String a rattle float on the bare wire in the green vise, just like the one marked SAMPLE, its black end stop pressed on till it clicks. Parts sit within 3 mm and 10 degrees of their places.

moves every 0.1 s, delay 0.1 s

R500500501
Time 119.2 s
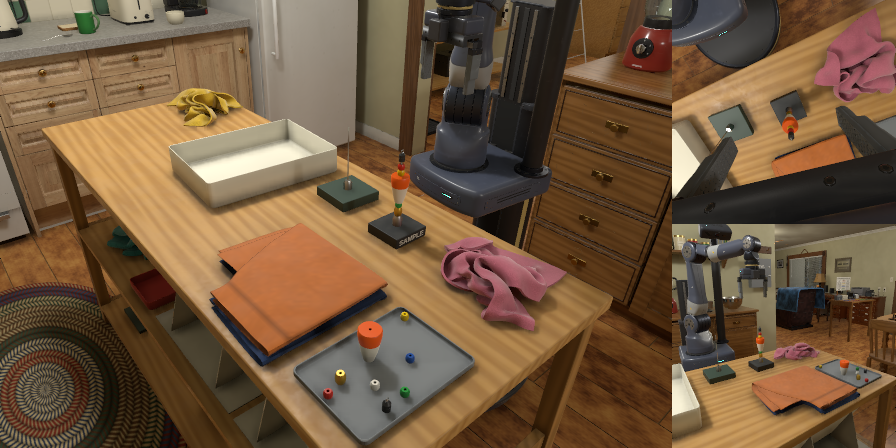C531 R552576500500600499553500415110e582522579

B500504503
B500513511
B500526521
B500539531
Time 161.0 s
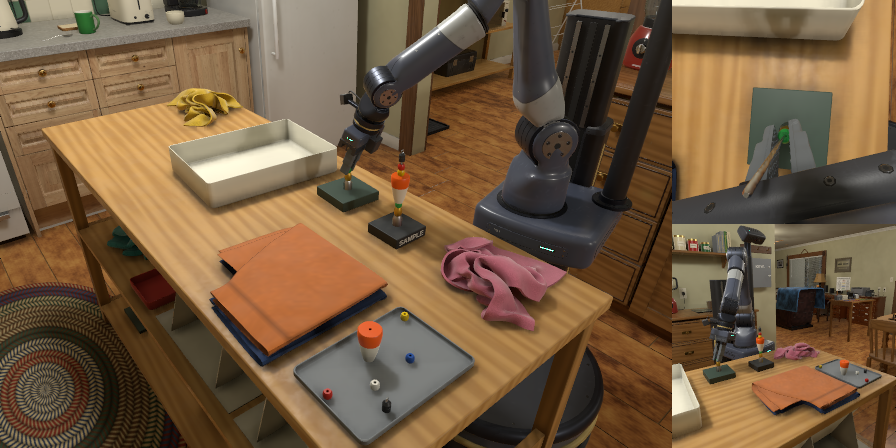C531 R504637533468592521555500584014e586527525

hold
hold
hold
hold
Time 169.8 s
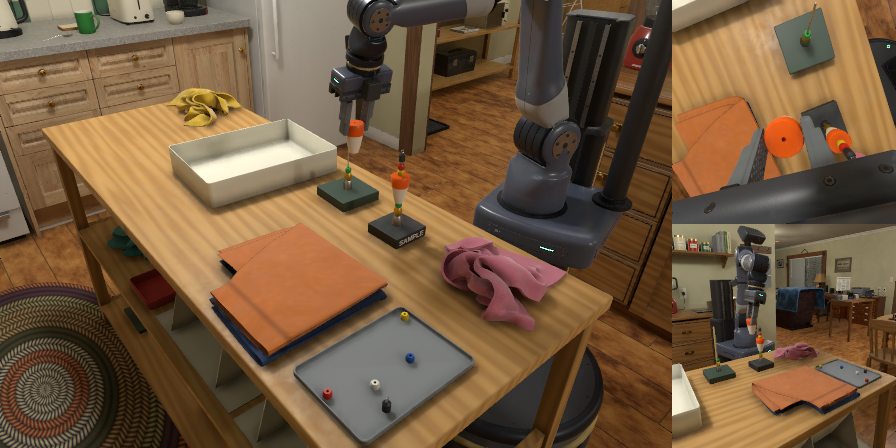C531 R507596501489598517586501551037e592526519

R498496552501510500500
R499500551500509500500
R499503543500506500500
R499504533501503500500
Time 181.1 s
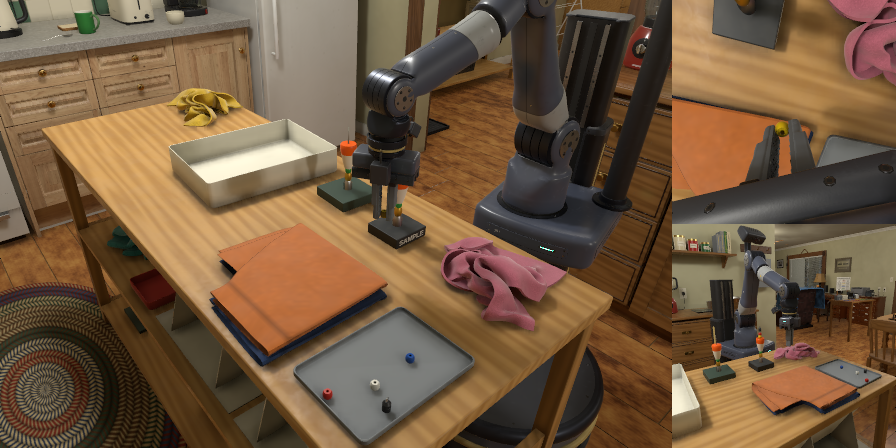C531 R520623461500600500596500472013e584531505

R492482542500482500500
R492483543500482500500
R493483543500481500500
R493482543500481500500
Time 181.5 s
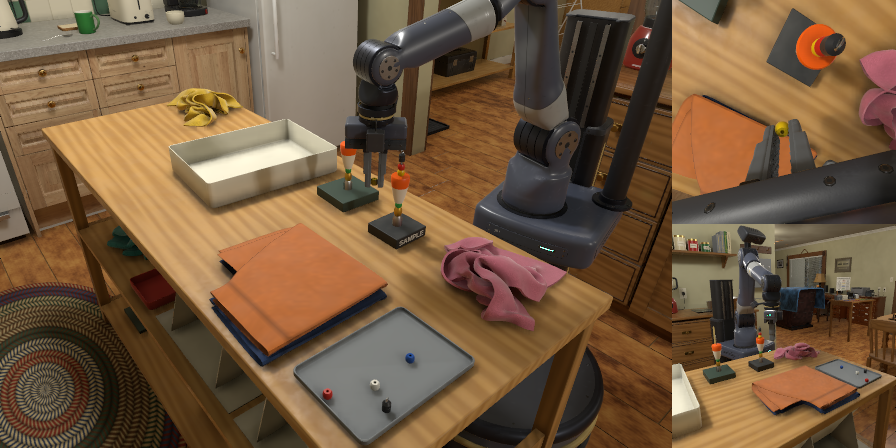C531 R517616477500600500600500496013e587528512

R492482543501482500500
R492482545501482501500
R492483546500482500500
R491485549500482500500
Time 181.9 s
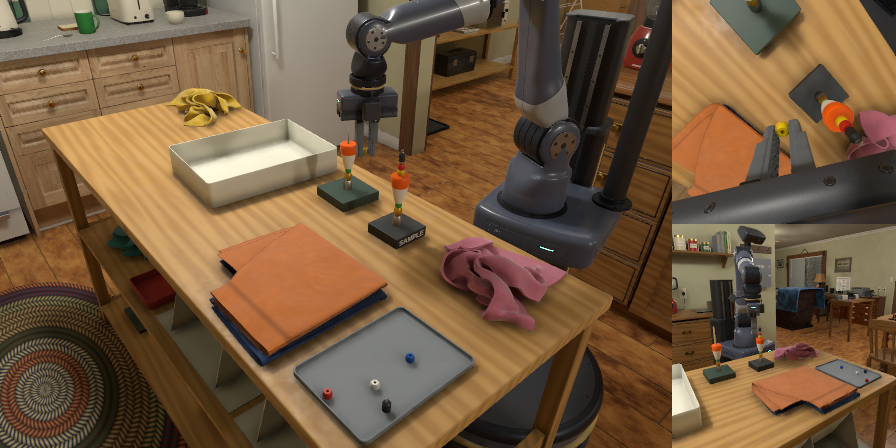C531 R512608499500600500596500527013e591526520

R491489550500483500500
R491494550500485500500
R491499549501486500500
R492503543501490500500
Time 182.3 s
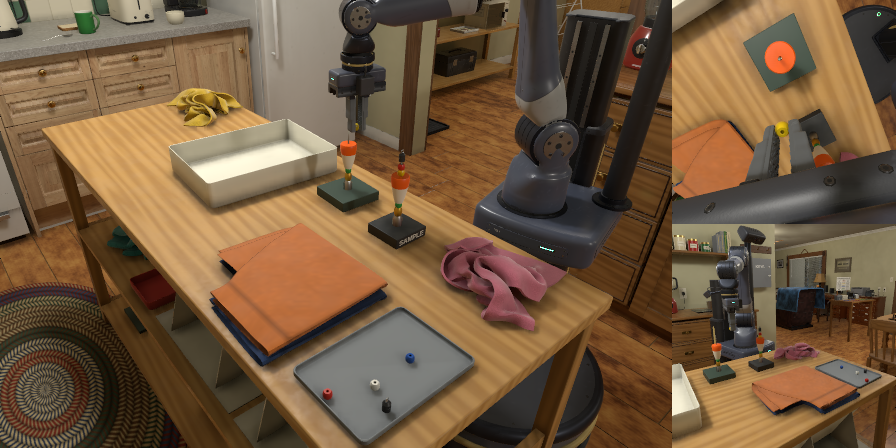C531 R508605521500600500587500549013e589526526

R494504533500495500500
R497503520
R499501509
hold
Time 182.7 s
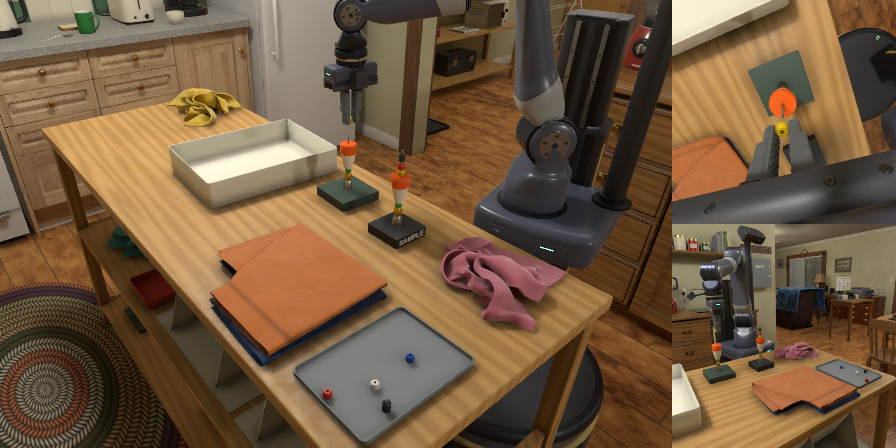C531 R506606531500600499585500553013e588527529

hold
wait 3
R501501498
hold
hold
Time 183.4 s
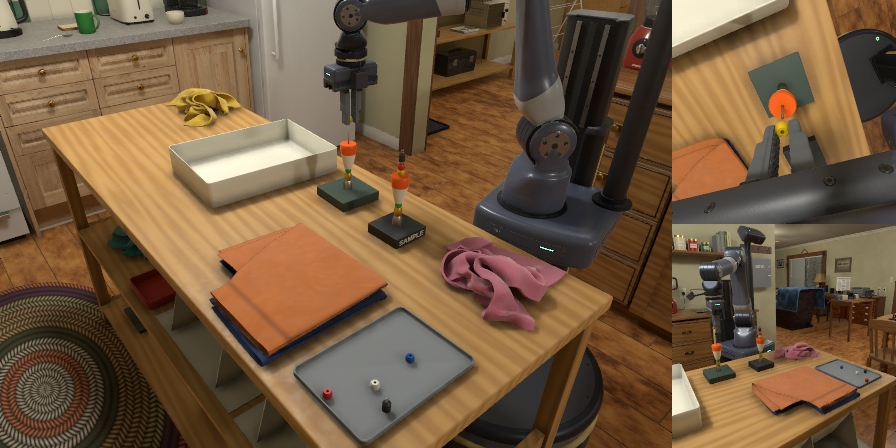C531 R506606530500600500585500553013e588527528

hold
R500500501
R500501503
R499503505
R499504504
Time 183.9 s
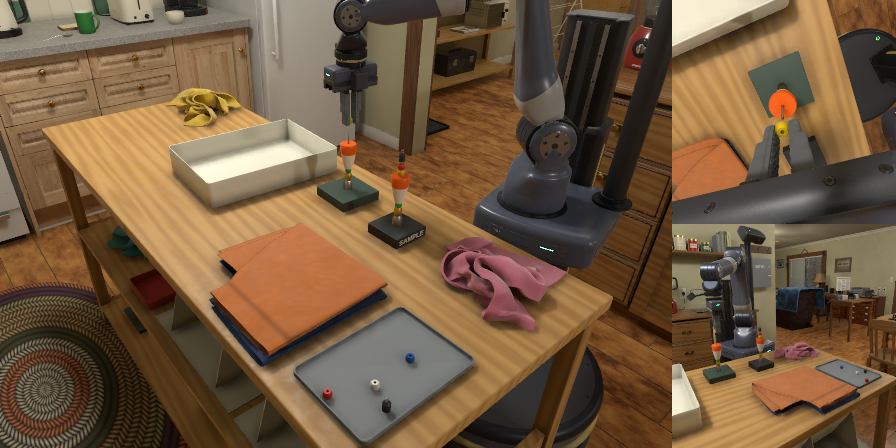C531 R506607531500600500585500553013e587527529

R500505501
R501505500
R501505500
R500504500
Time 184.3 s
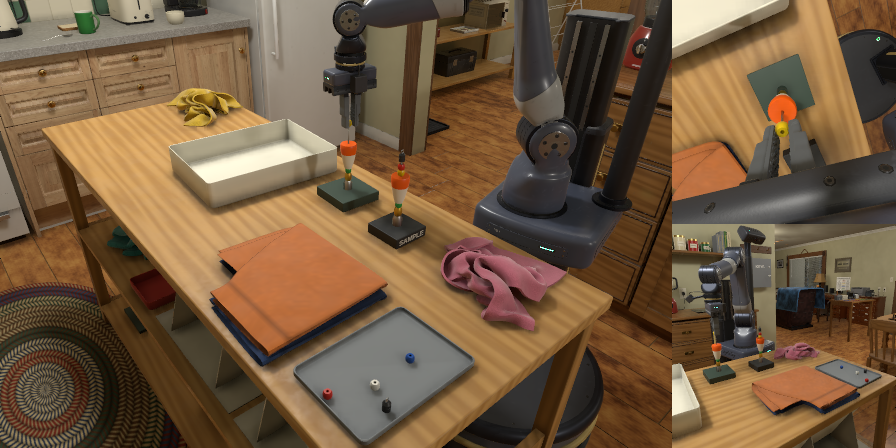C531 R506609532500600500585500553013e587527529

hold
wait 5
R500499501
hold
hold
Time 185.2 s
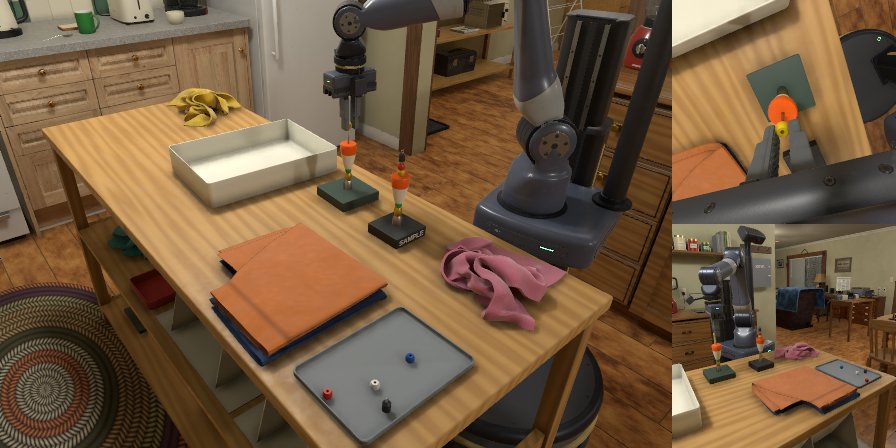C531 R506610532501600499585500553013e586527529

R500510501
R501519501
R500521501
R500516501
R501510501
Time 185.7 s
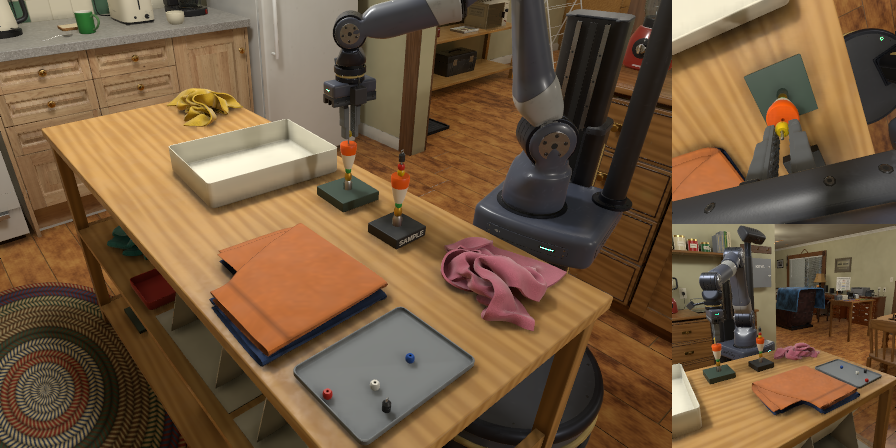C531 R506617532500600500585500553013e584528529

hold
hold
hold
R500499501501500500514
hold
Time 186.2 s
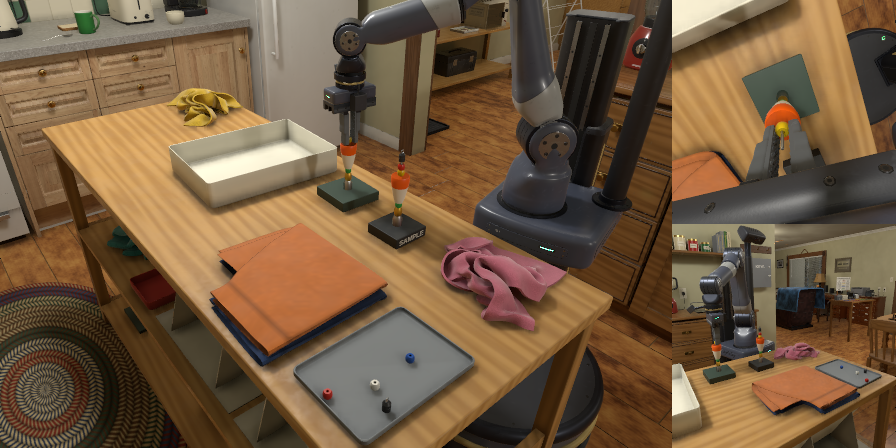C531 R506619532500600500585500553013e584528529

hold
R501500500
hold
hold
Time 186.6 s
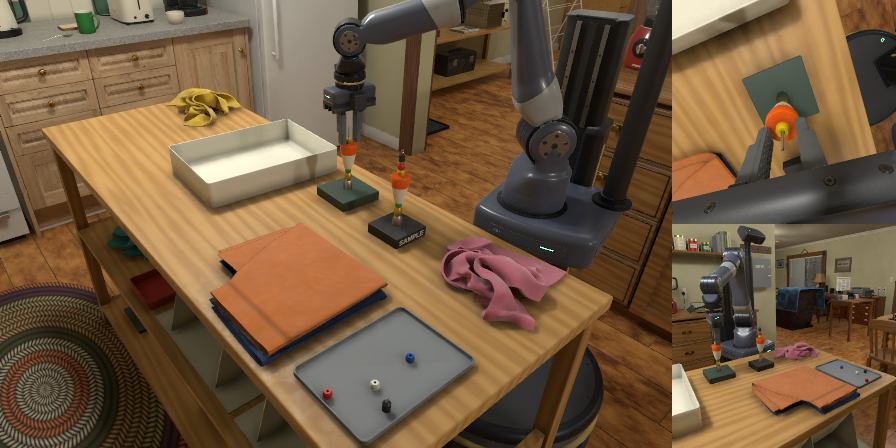C531 R506619532500600500585499553027e584528529

R500491500
R500476500
R500467492500498501500
R499467479501494501500
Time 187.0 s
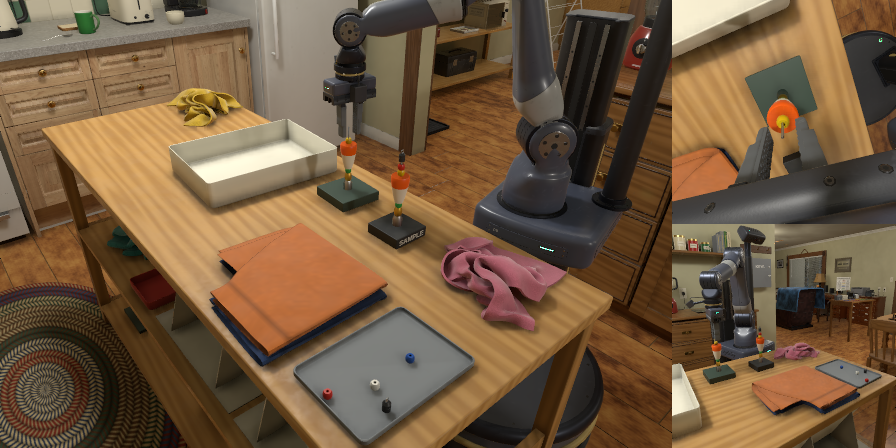C531 R506610531500600500584500554027e587527528

R497476465503491502500
R496491454504488503500
R497503450504487503500
R497509449503486503500
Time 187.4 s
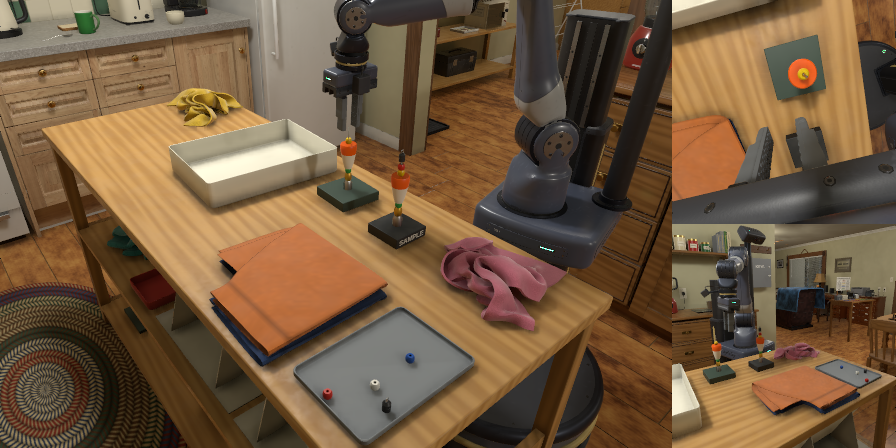C531 R505605512495600505574500567027e588527523

R496512448503485504500
R495512449503484504500
R496512449503483505500
R496512449503483505500
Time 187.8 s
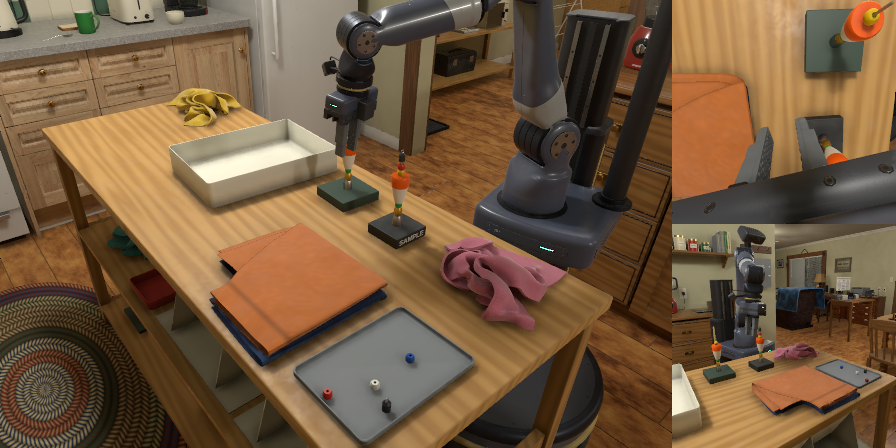C531 R503610489488599509556500583027e585529515

R496511450503483505500
R495511450502482506500
R495510451501482506500
R496510451501483506500
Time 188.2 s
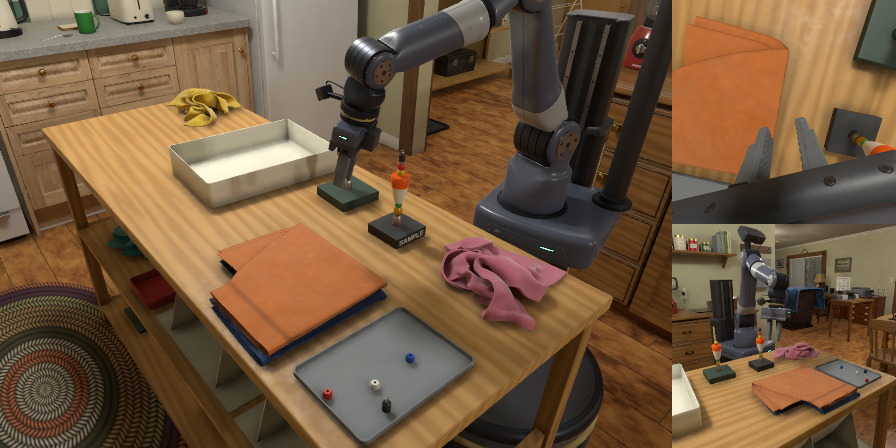C531 R501615467477597508532500595027e582532505

R495511451501483506500
R495511451501483507500
R495510451500482507500
R496510450500482506500
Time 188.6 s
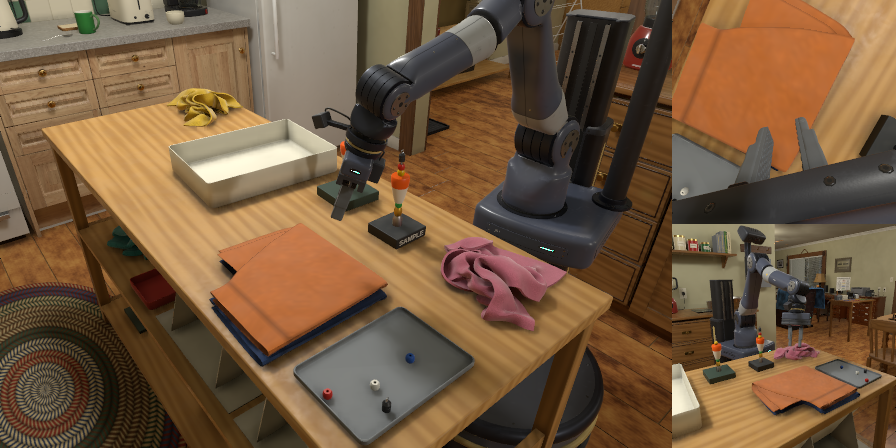C531 R499620445467594503507500600027e579537495

R496510450499483506500
R496511449499483506500
R496510448498483507500
R496511446498482507500
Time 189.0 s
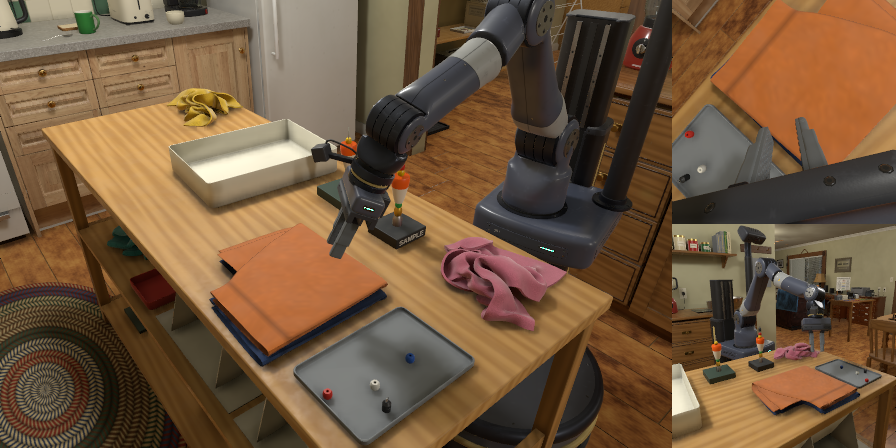C531 R497625422459591492481500598027e576544485

R496510447498483506500
R496511447497484505500
R497513448497485505500
R497515448497485505500
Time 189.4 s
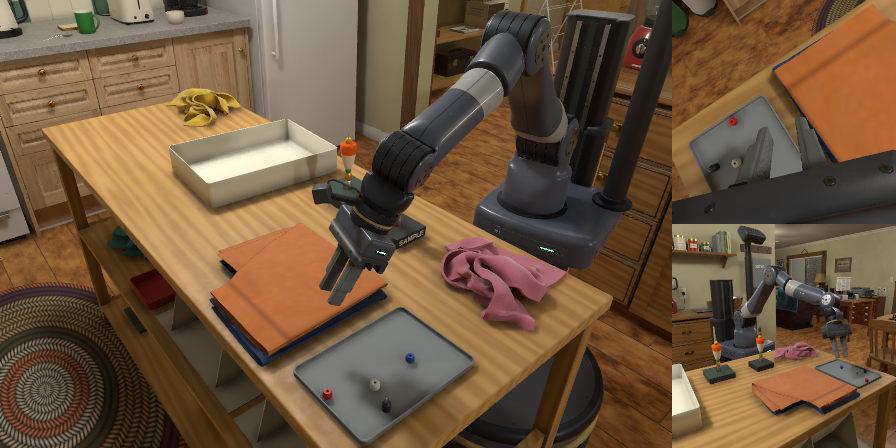C531 R496630399455587479457500590027e573554474

R497519450497486505500
R497523455497488504500
R498526467497491503500
R498525483498495502500
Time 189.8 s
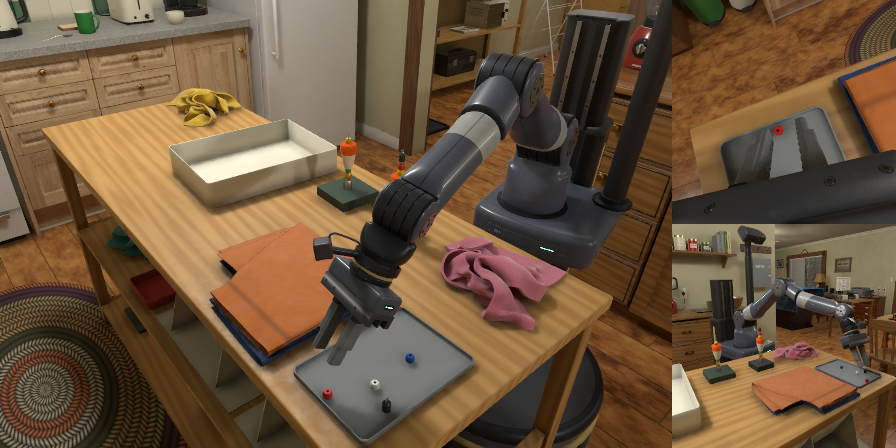C531 R496640379455583468442499581027e570568464

R499518495
R500507500499499500500
hold
hold
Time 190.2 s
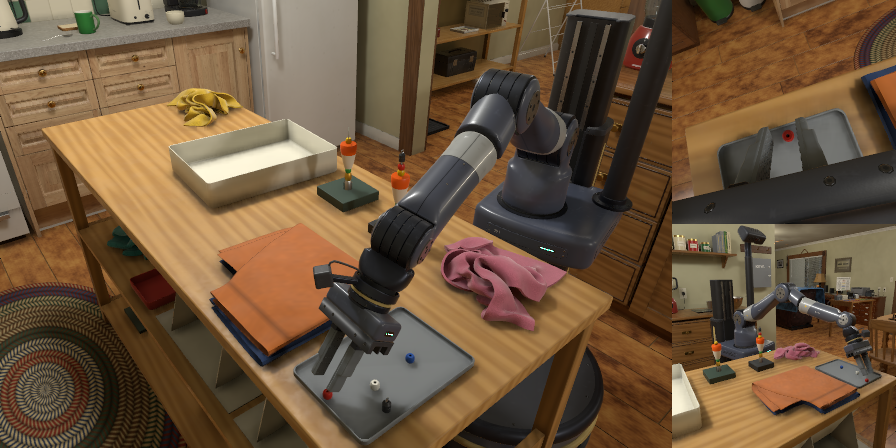C531 R495645377455583467440500580027e569571462

hold
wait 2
R499499502
hold
R500499501
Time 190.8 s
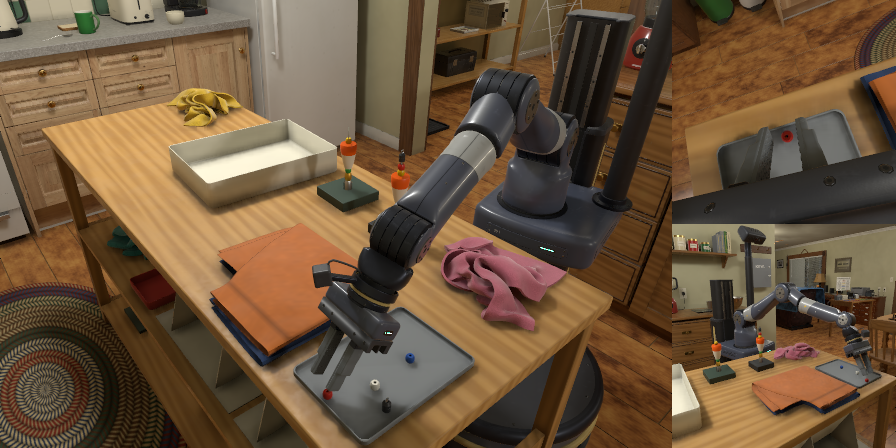C531 R495645378455583467440500580027e569571463

hold
hold
R501508500
R502517500
R502518500
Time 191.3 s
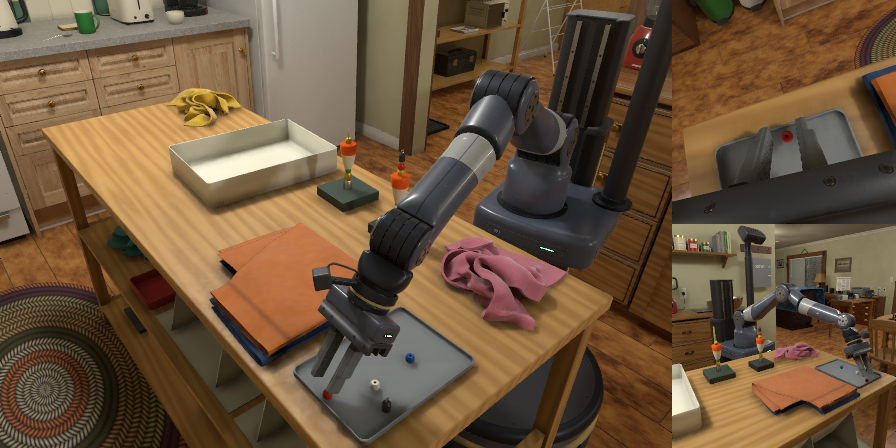C531 R495649377455583467440500580027e569573462

R501512501
R501507502
hold
R500499501
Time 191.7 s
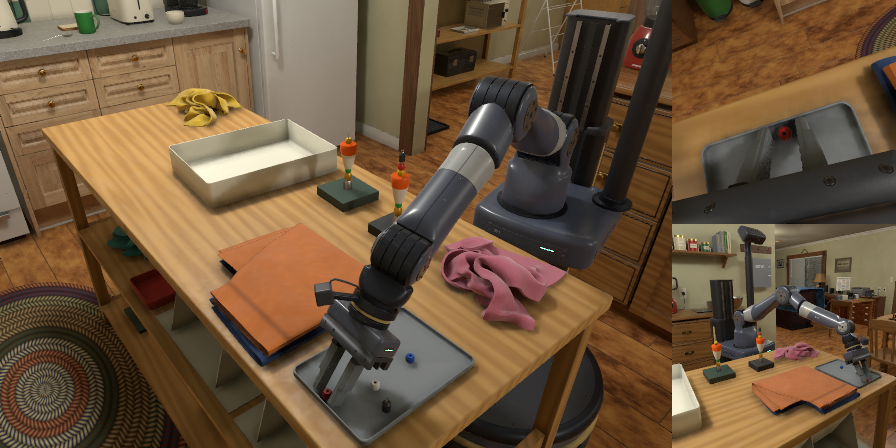C531 R496653377455583467440500580027e568574461

hold
R500499501500500500481
hold
hold
hold
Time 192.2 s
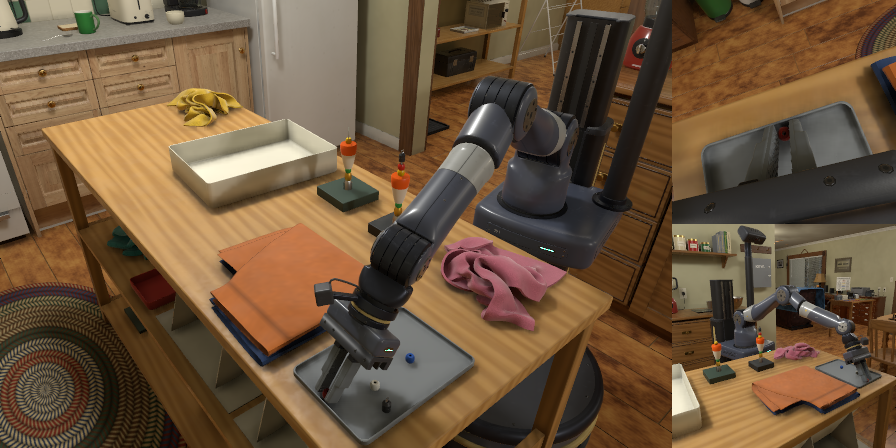C531 R496653377455583467440500580014e568574461

R500497501
R500486501
R501474504500501500504
R502464516500503500500
